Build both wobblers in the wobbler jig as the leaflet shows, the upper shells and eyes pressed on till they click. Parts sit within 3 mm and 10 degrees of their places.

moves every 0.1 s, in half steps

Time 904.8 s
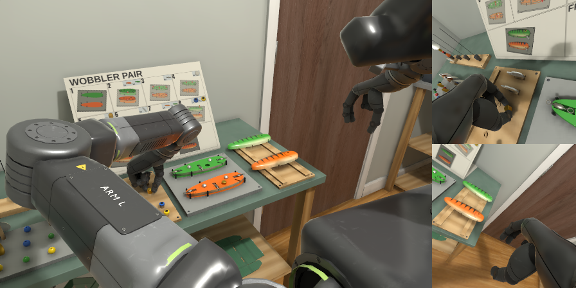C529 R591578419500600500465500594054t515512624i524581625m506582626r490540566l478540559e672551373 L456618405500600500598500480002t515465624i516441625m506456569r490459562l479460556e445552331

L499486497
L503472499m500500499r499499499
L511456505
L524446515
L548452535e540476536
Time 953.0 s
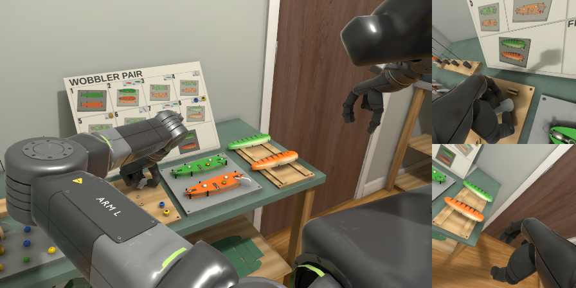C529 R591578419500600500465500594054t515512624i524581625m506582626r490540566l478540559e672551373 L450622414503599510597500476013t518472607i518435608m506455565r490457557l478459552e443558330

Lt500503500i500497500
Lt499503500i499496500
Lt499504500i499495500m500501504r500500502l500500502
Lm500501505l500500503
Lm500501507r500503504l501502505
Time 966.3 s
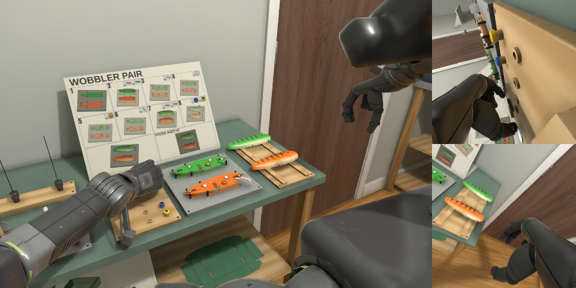C529 R590578419500600500465500594054t515512624i524581625m506582626r490540566l478540559e672551373 L450618412458549576413500451036t515488624i515420626m506456574r490459566l478461559e427579292

Lt500499500
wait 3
L501482498498498499500t500499500i500501500
L500468500496492498500t500495500i500505500m500500498r500500499l501500499
L500466504488476492500t500498500i500502500m499500500r500501500l501500500
L498472508479458484500t500495500i500504500m500500499r500500499
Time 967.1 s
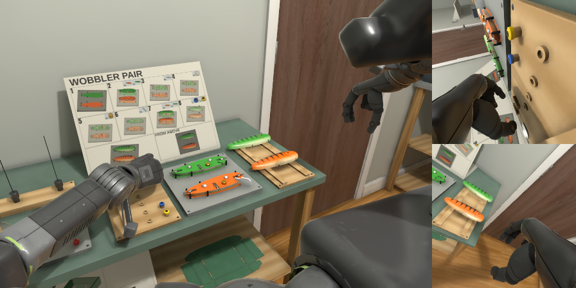C529 R590578419500600500465500594054t515512624i524581625m506582626r490540566l478540559e672551373 L449615412455551573415500448032t515485624i515422626m506456574r490459565l479461559e427578293

L491476509475446477500t500501500i500498500m500500501r500500501l500500501
L486478511476442476500
L481482513478442472500i500498500
L478488514480442471500e518488561
L476492513484440468500e518486557
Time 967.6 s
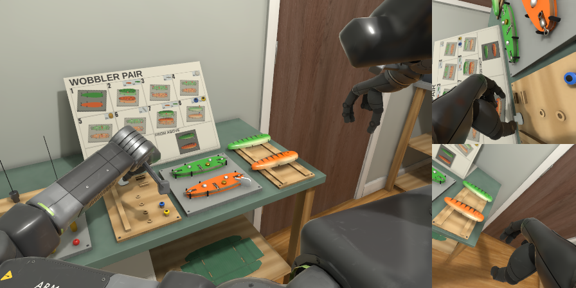C529 R590578419500600500465500594054t515512624i524581625m506582626r490540566l478540559e672551373 L445611414443577530454500411032t515486624i515421626m506456574r490460566l479461560e430578307

L476492513487442467500
L476496513492442465500
L474494512496442465500
L473498510499442464500
L473496510503444466500
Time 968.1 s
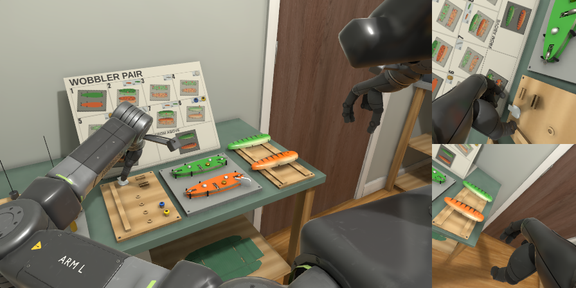C529 R590578419500600500465500594054t515512624i524581625m506582626r490540566l478540559e672551373 L439611417464593498506500400032t515486624i515421626m506456574r490460566l479461560e435577319

L472500507507442466500
L473504505511444467500
L479508503512446470500
L481510502513452473500e505506504
L489512499511464481500
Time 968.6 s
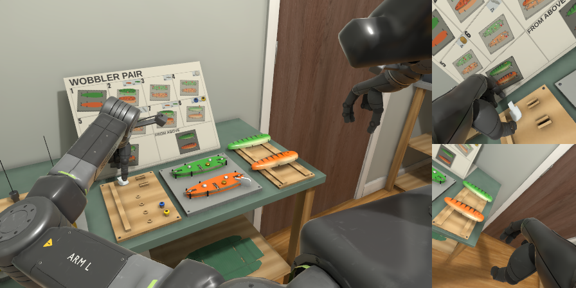C529 R590578419500600500465500594054t515512624i524581625m506582626r490540566l478540559e672551373 L434613419495600496553499415032t515486624i515421626m506456574r490460566l479461560e437579322

L495512497509476491500
L499508497
L499500497501498498500
L501498498
L501498498500500500500
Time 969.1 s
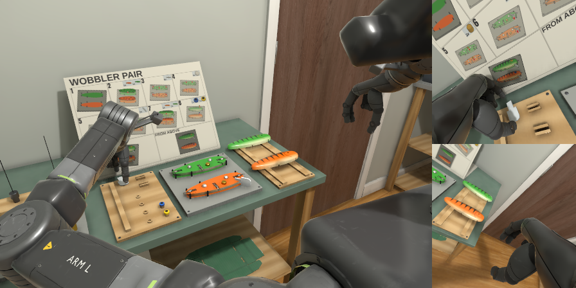C529 R590578419500600500465500594054t515512624i524581625m506582626r490540566l478540559e672551373 L434615419500600500561499421032t515486624i515421626m506456574r490460566l479461560e437580322

hold
hold
L501506498
L502516496500502500500
L502520496
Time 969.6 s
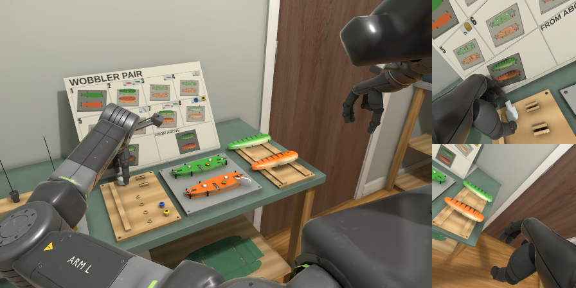C529 R591578419500600500465500594054t515512624i524581625m506582626r490540566l478540559e672551373 L434616419500600500561500421032t515486624i515421626m506456574r490460566l479461560e437581321

L499514497
hold
hold
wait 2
Lt500497500i500503500
Lt500494500i500505500
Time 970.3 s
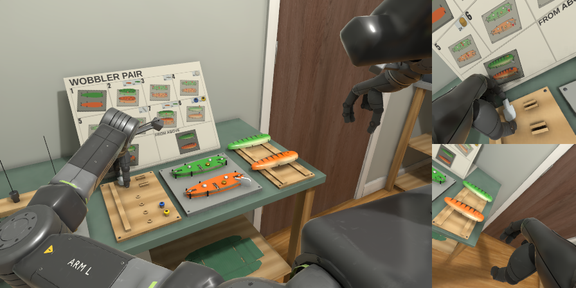C529 R591578419500600500465500594054t515512624i524581625m506582626r490540566l478540559e672551373 L434619418500600499561499421031t515485624i515422626m506456574r490460566l479461560e437582321

Li500505500
Lt500495500i500506500
L501500498t500496500i500506500
Lt500496500i500506500
Lt500499500i500502500
Li500502499m500500499r500500499l500500499
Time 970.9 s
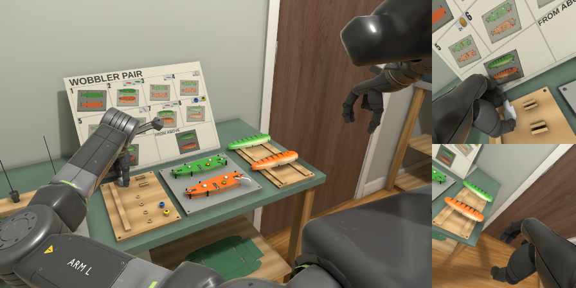C529 R591578419500600500465500594054t515512624i524581625m506582626r490540566l478540559e672551373 L434619418500600499561499421024t515481625i515429626m506456574r490460566l479461559e437582321

hold
hold
Li500501500m500500499r500500499
Ll500500499
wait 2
L502500490502506501500
L504500482502510501500
L506500477500512500500
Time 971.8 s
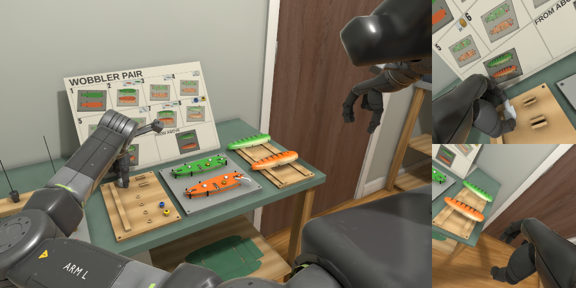C529 R591578419500600500465500594054t515512624i524581625m506582626r490540566l478540559e672551373 L434618416500600500557500418023t515481625i515429625m506456573r490460565l478461558e436582319

L506500477500512500500t500498500i500502500
L506500478500510500500
L507500481500510500500
L504500486i500503500
L503500493
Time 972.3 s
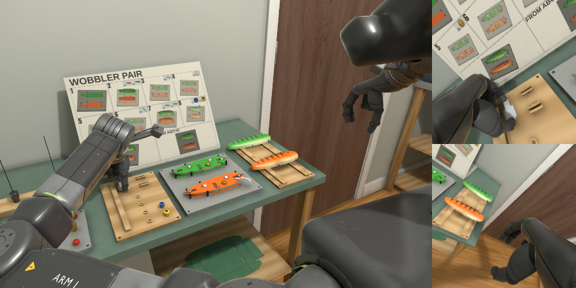C529 R590578419500600500465500594054t515512624i524581625m506582626r490540566l478540559e672551373 L436618412500600500551500414022t515480625i515429626m506456573r490460565l478461558e434582314

hold
Lt500498499i500504499
hold
Lt500498500i500503500
Lt500501500i500497500l501500501
Lt500505500i500493500m500500501r500500501
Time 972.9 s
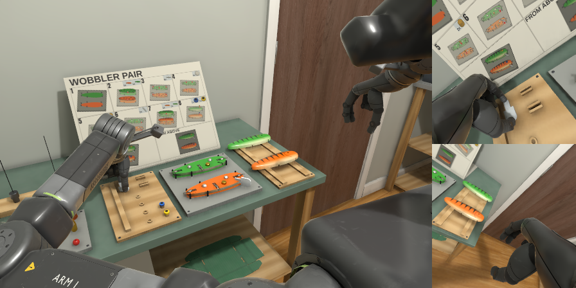C529 R591578419500600500465500594054t515512624i524581625m506582626r490540566l478540559e672551373 L436618412500600500551500414021t515479624i515431626m506456573r490460565l479461558e434582314

Lt500506500i500491500m500500502
Lt500506500i500492500l500500501
Lt500505501i500494500
Li500495500
Lt500501500
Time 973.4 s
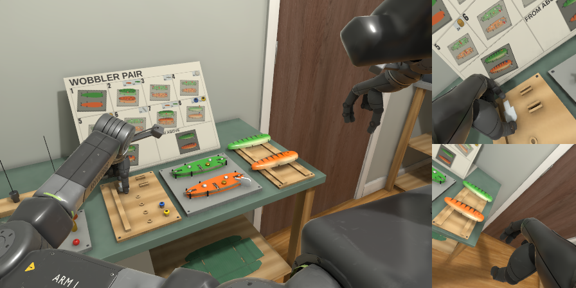C529 R590578419500600500465500594054t515512624i524581625m506582626r490540566l478540559e672551373 L436619412500600500551500414033t515486625i515421625m506456574r491460566l479461559e434582314

Li500499500
Li500502500
L499494497t500498500i500501500m500500499
L499484497l500500499
L501470498i500501500m500500498r500500499
L501454498t500498500
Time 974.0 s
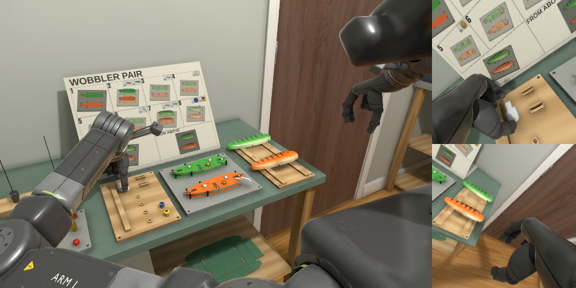C529 R590578419500600500465500594054t515512624i524581625m506582626r490540566l478540559e672551373 L436616412500600500551500414031t515484624i515420625m506456573r491460565l479461559e434581314

L501452498t500501500i500502500m500500501r500500501l500500501
L500460500t500501500
L501474498i500501500
hold
L501496498
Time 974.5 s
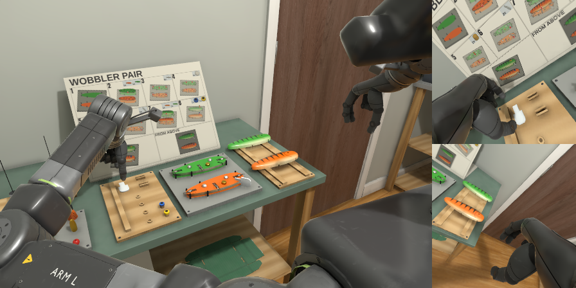C529 R590578419500600500465500594054t515512624i524581625m506582626r490540566l478540559e672551373 L436608412500600500551500414031t515485624i515422625m506456574r491460566l479461560e434578315

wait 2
Lt500501500i500499500
Lt500507501i500494501
Lt500516501i500482501
Lt500518500i500479499
Lt500519498i500481497
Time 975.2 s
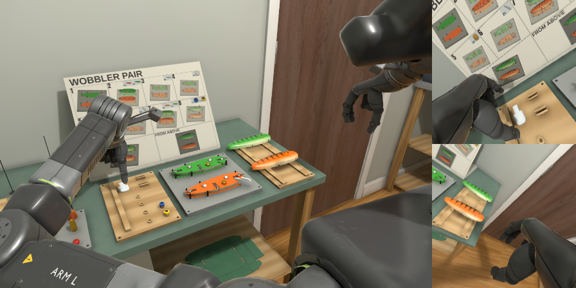C529 R590578419500600500465500594054t515512624i524581625m506582626r490540566l478540559e672551373 L436608412500600500551500414053t515498625i515405627m506456574r491460566l479461560e434578315

Lt500511498i500489497
hold
Lt500504499
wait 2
Lt500501500
hold
Lt500492502i500509502
